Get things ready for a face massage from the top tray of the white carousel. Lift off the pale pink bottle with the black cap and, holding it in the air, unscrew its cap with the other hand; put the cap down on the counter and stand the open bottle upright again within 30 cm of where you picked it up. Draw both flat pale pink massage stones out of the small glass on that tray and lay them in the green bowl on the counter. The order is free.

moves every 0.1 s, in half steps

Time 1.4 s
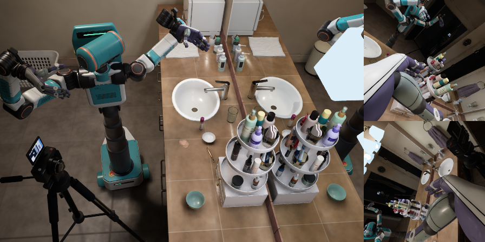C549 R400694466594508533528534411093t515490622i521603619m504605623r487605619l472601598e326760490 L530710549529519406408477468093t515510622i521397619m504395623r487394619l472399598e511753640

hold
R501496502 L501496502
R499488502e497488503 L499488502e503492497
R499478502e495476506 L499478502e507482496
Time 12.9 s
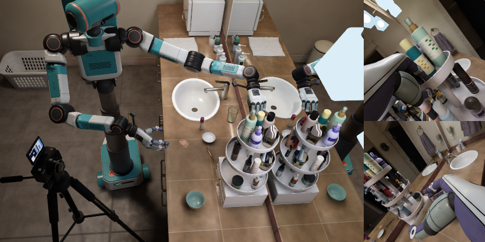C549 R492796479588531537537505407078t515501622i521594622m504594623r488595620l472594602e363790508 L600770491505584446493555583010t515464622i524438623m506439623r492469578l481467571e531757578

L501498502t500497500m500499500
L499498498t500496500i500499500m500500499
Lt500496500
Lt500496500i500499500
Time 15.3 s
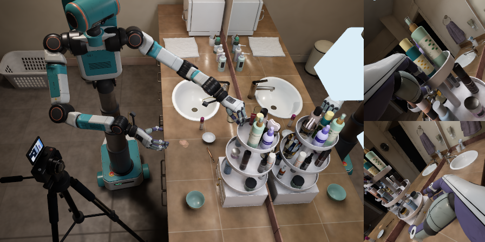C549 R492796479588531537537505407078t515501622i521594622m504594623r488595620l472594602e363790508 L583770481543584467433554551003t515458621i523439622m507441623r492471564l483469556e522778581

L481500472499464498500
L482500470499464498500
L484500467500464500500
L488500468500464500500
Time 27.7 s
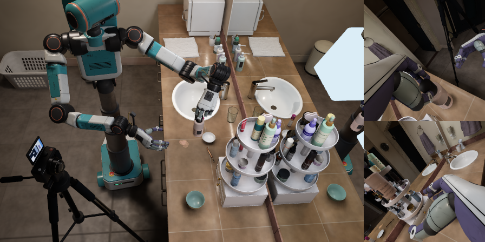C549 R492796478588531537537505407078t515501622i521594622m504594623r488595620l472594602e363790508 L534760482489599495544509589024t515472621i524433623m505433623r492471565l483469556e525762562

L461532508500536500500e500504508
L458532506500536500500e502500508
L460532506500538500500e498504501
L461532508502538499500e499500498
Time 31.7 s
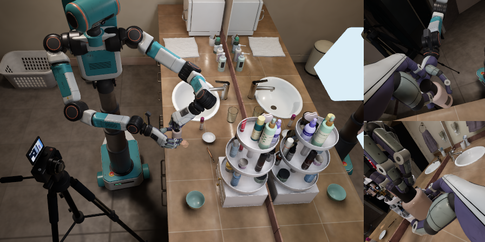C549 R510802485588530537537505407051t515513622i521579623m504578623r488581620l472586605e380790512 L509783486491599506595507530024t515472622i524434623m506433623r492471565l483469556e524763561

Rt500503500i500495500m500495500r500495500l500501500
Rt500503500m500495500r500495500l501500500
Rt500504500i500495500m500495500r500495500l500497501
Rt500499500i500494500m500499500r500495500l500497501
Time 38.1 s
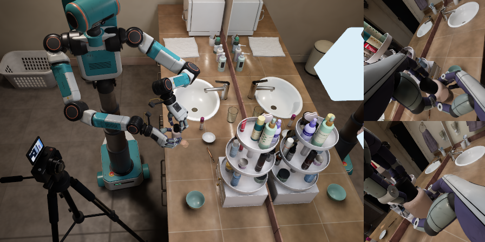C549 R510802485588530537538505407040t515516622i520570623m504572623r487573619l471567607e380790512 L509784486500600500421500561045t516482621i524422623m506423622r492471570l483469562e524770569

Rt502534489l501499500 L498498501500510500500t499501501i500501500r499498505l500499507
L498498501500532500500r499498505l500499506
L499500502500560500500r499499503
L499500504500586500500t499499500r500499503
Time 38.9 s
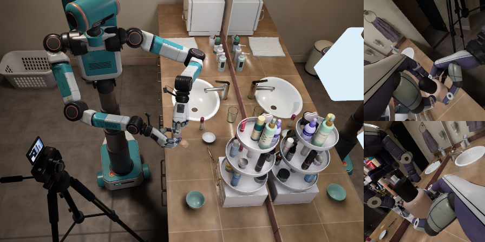C549 R510802485588530537537505407040t515516622i520570623m504572623r487573619l472567607e380790512 L509785486500600501520499598044t515482622i524423623m506423622r491469578l481468570e531759586

L500498500498596501500
L500498500501600502500
L498498501500604500500
L498498501498606501500e481500416
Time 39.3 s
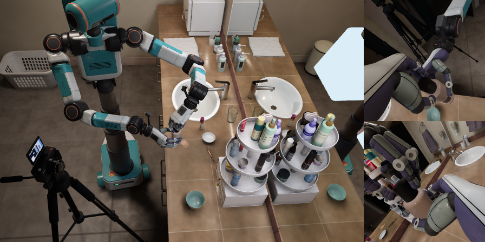C549 R510802484588530537537505407040t515516622i520570623m504572623r487573619l472567607e380790512 L509785485500600500583500556044t515482622i524423623m506423622r491469578l481468570e529761575

L498498501498606501500
Ri500482496r501495499l499499500 L497498503499604498500e472484408
L497498503499598498500e480460418
R497494503 L499496502500584500500e486450439
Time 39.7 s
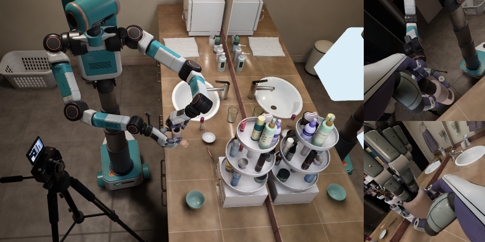C549 R510802485588530537538505407040t515516622i521570623m504572623r487573619l471567608e380790512 L509784486499600500599501483044t515482622i524423623m506423622r491469578l481468570e524756556

L500498500499570498500e487456452
L497500497499564498500e491444457
R498496499 L496498499500558500500e495436468
L499498502500550500500e494438473
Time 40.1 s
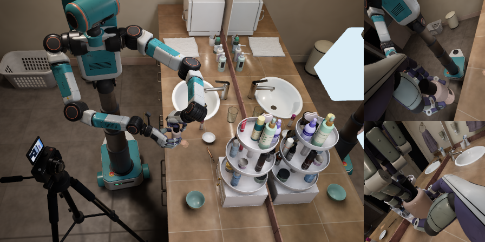C549 R510802484588530537537505407040t515516622i521570623m504572623r487573619l471567608e380790512 L509784485499600500580501440044t515482622i524423623m506423622r491469578l481468570e522744547

L501500504499532498500
hold
R501498502
Lt500499500i500502500
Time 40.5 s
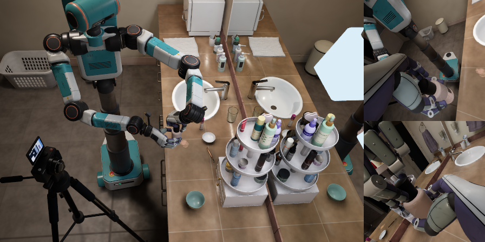C549 R510802484588530537537505407040t515516622i521570623m504572623r487573619l471567608e380790512 L509784485500600500574500432044t515482622i524423623m506423622r491469578l481468570e522740544

Lt500495500i500505500m500504500
hold
Lt500496500i500505500m500504500
Lt500496500i500505500m500504500
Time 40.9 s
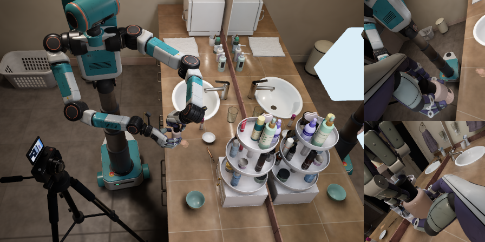C549 R510802484588530537537505407040t515516622i521570623m504572623r487573619l471567608e380790512 L509784485500600500574500432034t515477622i524429623m506427622r491469578l481468570e522740544

Lt500496500i500505500m500504500
Lt500496500i500505500m500504501
Lt500495500i500505500m500504501
Rm501488496l501499500 Lt500500499i500505500m500499500
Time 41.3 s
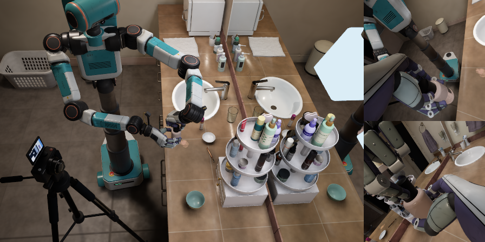C549 R510802484588530537537505407040t515516622i521570623m504572623r487573619l471567608e380790512 L509784485500600500574500432026t515474623i524434623m506431624r491469578l481468570e522740544

Lt501493498i499503499m500504498
Lt502479493i498509498m499511496r500501496l501500498
Lt503473489i497513496m499514495l502501496
Lt503474490i498513496r500501496
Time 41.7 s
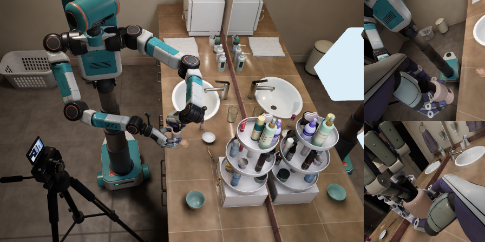C549 R510802484588530537537505407040t515516622i521570623m504572623r487573619l472567608e380790512 L509784485500600500574500432023t515471621i524435623m506432623r492469575l482469567e522740544

Lt503474490i498514496m500514495r500501496l502500496
Lt503473489i498515496m500515495r500501496l502500496
R499496502 L499498502r500501496l501501496
Lt503472488r500501496l501501496
Lt503471488i498515496m499516494r500501496l500501496
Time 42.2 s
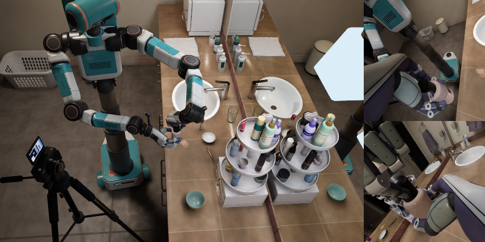C549 R510802484588530537538505407040t515516622i521570623m504572623r487573619l472567608e380790512 L509784485500600500574500433023t515471622i524435623m506432623r492471571l483470561e522740545

Lt503471487i498516495r500501496
L498498501500490500500t503473489i498514496m500515494r500501496l500500498e505486503
L499498502500470500500t502476491i497513497m500513495r500500496l501499498e515484521
L499498502500444500500t502477491i497512497
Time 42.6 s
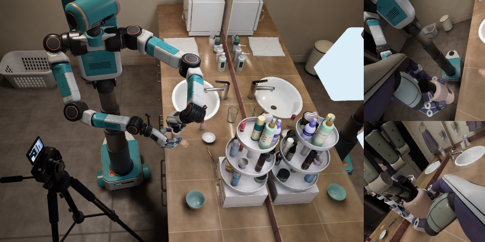C549 R510802484588530537538505407040t515516622i521570623m504572623r487573619l472567608e380790512 L509785485500600500581500441023t515471622i524436623m506432623r492472566l483470558e523738547

R499496504 L499498504500416500500t503478492i498511497m500512496r500500497e535496560
L501498504500400500500i498512497r500500497
L500498500498396501500
L498498499498396501500t503479492i498511497
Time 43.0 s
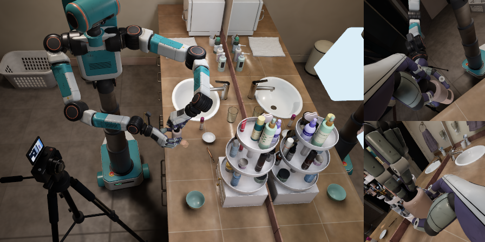C549 R510802485588530537538505407040t515516622i521570623m504572623r487573619l472567608e380790512 L509784486500600500600500508023t515471622i524435623m507431623r492472564l484469556e531738563

L498498501500396500500
L501498502500398500500t502480493m499512496l500500501
L501498502498404501500
L501498502498410499500
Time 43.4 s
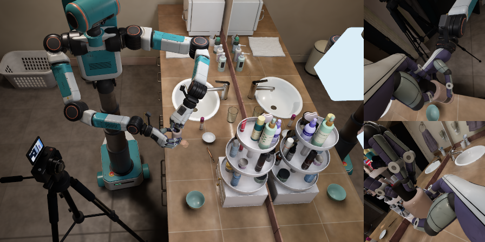C549 R510802484588530537538505407040t515516622i521570623m504572623r487573619l472567608e380790512 L509784485500600501566500575023t515472622i524435623m506432623r492472564l483469556e536736582

L501498504500416500500
R498496501499500498500 L499498502500418500500t502481493m500511496
R498496501 L499498502500418500500
L501498502500418500500i498510498
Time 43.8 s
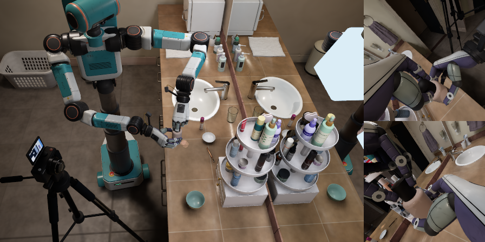C549 R510802484588530537538505408040t515516622i521570623m504572623r488573619l472567608e380790512 L509784485500600501509499600023t515472622i524435623m507432623r492472564l483469556e536735588

L499498502500414500500
R496496499 L498498501500406500500e497500457
R497496497 L502500499500402500500
R498496499t504535489r500496500l499498500 L502498499499416498500
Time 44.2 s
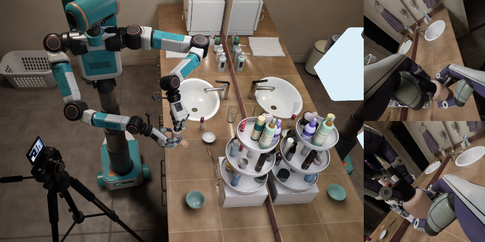C549 R510802485588530537538504407040t514515622i521570623m504572623r488573619l472567608e380790512 L509784485499600500442500582023t515472622i524435623m507432623r492472564l483469556e535735579

L501498502499438498500
L499496504500464500500
Rr501495499 L499494502
L498492501
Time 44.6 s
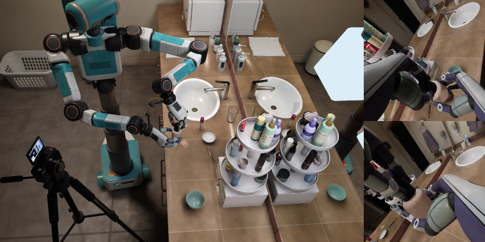C549 R510802485588530537538504407040t515515622i521570623m504572623r487573620l471567608e380790512 L509783485500600499420500560023t516472622i524435623m507432623r492472564l483469556e534737571

L498492501
L498494501
R498496501
hold
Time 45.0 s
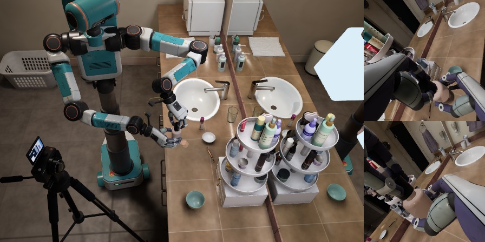C549 R510802484588530537538505407040t515515622i521570623m504572623r488573620l471567608e380790512 L509782485500600500421500561023t516472622i524435623m507432623r492472564l483469556e534736571

hold
L499492502
L501486502t501483494
L504480505502502499500t501484495i498510498m499510497
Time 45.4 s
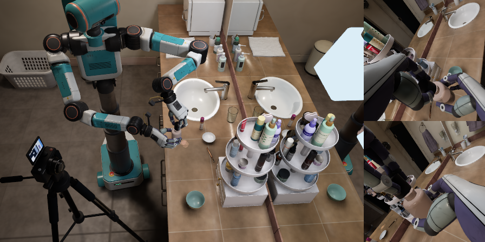C549 R510802484588529537538505407040t515516622i521569623m504572623r488573620l471567608e380790512 L509781485500600500421500561023t515472622i524435623m507432623r492472564l483469556e534736571

L510478514i498509498
L527482521503504497500m499509497
L544494527505508496500t501484495
L559510536508510498500i499508498
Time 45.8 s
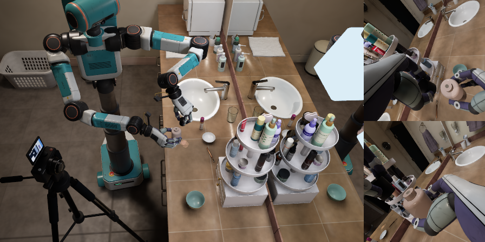C549 R510802484588529537538505407040t515516622i521569623m504572623r488573620l471567608e380790512 L517778491502600503424499565024t515472622i524435623m506432623r492472564l483469556e535735578

L570524546510512497500m500508497
L568540544510516497500t500485495
Rm500489497l501499500 L557556535508518498500
L538574522503518497500
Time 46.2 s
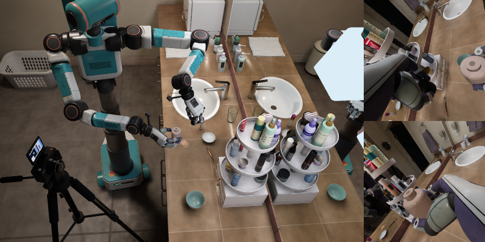C549 R510802484588529537538505407040t515516622i521569623m504572623r488573620l472567608e380790512 L531789499504599510432496573024t514472622i524436623m506432623r492472564l483469556e536734591

L525588513500518500500
L512598505497520503500
L504604499496520501500
L501608496496522501500
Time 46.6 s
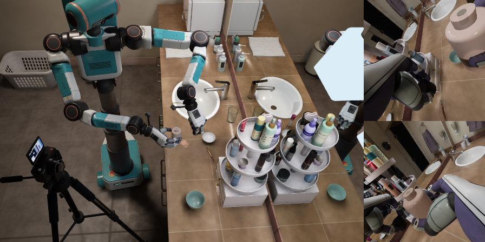C549 R510802485588529537538505407040t515515622i521569623m503572623r488573620l472567608e380790512 L534812500505600508444496583024t514472622i524436623m506432623r492472564l483469556e536737594

L498608494497522503500
L498608494497520503500e498524471
L501608496495520504500
L501604496495522504500
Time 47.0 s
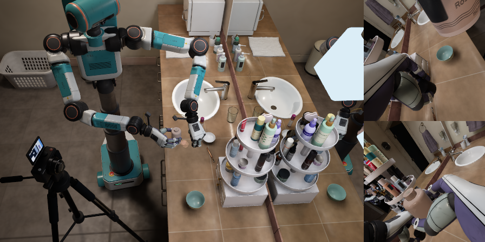C549 R510802484588529537537505407040t515515622i521569623m503572623r488573620l472567608e380790512 L534837498503600505459497591024t514472622i524436623m506432623r492472564l483469556e535743588

L499608498497522503500
L501608496496522501500
L503608495496520501500
L501604496497518503500
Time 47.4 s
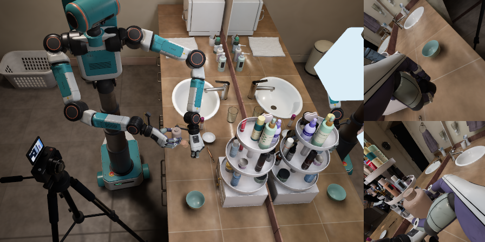C549 R510802484588529537538505407040t515515622i521569623m503572623r488573620l472567608e380790512 L534862497501600502475498597024t514472622i524436623m506432623r492472564l483469556e532755580

L501600496497518503500
L501592498496516501500
L499582498496512501500
L498566499498506501500
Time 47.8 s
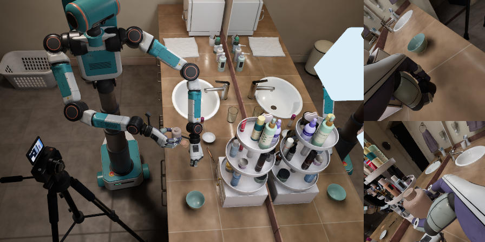C549 R510802484588529537538505407040t515515622i521569623m503572623r488573620l472567608e380790512 L534882496500600500486500599024t514472622i524436623m506432623r492472564l483469556e525769571

L498548499
L500530500
L502516499
L500506500
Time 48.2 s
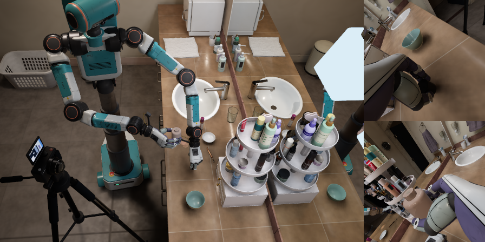C549 R510802484588529537538505407040t515515622i521569623m503572623r488573620l472567608e380790512 L535888495500600500486500599024t514472622i524436623m506432623r492472564l483469556e520776568

L499500504
L499498502
R498496501 L500498500
R497498497 L499498496t502485496
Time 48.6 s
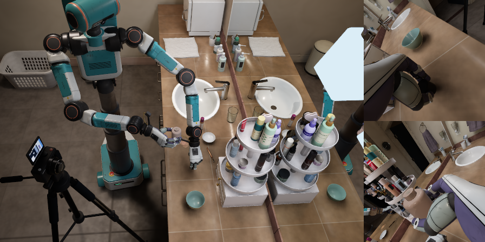C549 R510802485588529537538505407040t515515622i521569623m503572623r488573620l472567608e380791512 L535888496500600500486500599024t514472622i524436623m506432623r492472564l483469556e519777568

hold
R498496501 L498498501
L498502501
L500508500
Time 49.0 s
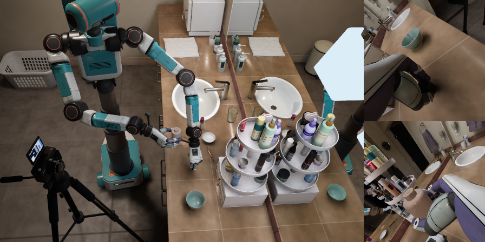C549 R510802484588529537538505407040t515515622i521569623m503572623r488573620l472567608e380790512 L534889495500600500486500599024t515473622i524436623m506432623r492472564l483469556e519777568

R501496502 L501510502
L499510502
R499496502 L499510502
L499510502
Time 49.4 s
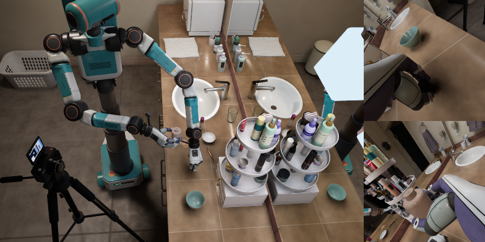C549 R510802485588529537538505407040t515515622i521569623m503572623r488573620l472567608e380790512 L535891496500600500486500599024t515473622i524436623m506432623r492472564l483469556e517779567

L501510502
R501498502 L499498502
hold
R500498500 L500500500
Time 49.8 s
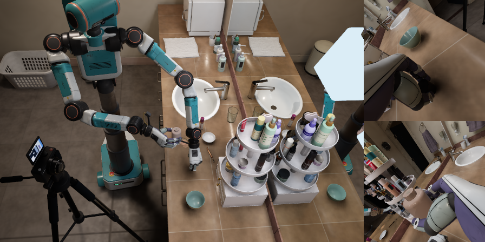C549 R510802485588529537537505407040t515515622i521569623m503572623r488573620l472567608e380790513 L534891495500600500486500599024t515473622i524436623m506433622r492472564l483469556e517779567

R498496501
hold
L501500502
Lt500491498i499504499m500504499r500500499
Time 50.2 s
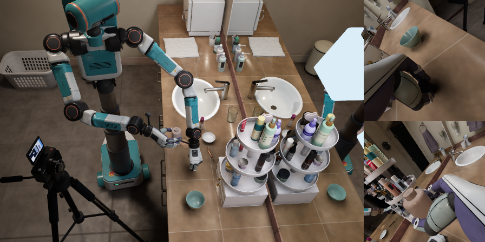C549 R510802485588529537538505407040t515515622i521569623m503572623r488573620l472567608e380790512 L534891496500600500486500599024t515473622i524436623m506433622r492472564l483469556e517779567

Lt500499500i500501500m500501500r500500499l500500501
Lt500501500i500499500m500499500r499500500l499500500
R498498501 Lr499500500l501500500
Lt500501500i500499500m500499500r501500500l501500500
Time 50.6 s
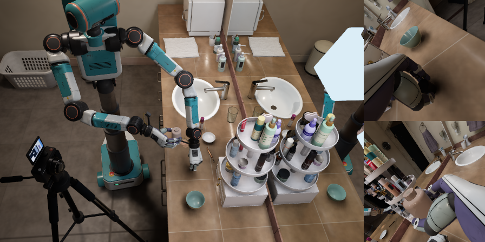C549 R510802485588529537538505407040t515515622i521569623m503572623r488573620l472567608e380790512 L535891496500600500486500599027t515475622i524434623m506431623r492472564l483469556e517779567

Lt500501500m500499500r501500500
Lt500505500i500496500m500495500
Lt500507500i500490500m500492500r499500503l500501505
Lt500507500i500489500m500492500r499498509l500500508
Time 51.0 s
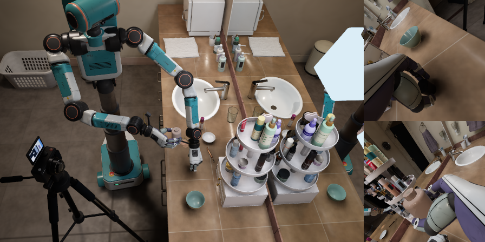C549 R510802485588529537538505407040t515515622i521569623m503572623r488573620l472567608e380790512 L535891496500600500486500599039t515480622i524427623m506424623r492472567l483470559e517779567

Lm500496500l500500506
Lr499499504l500498508
Lr499499503
R499494502 Lr500499503l500499505
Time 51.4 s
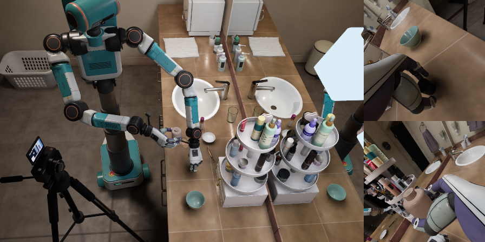C549 R510802485588529537538505408040t515515622i521569623m503572623r488573620l472567608e380790512 L535891496500600500486500599046t515483622i524422623m506422623r491469575l482469567e517779567

L500498500r500499503
L499496498
L498488499l500499502
L498476501499502498500
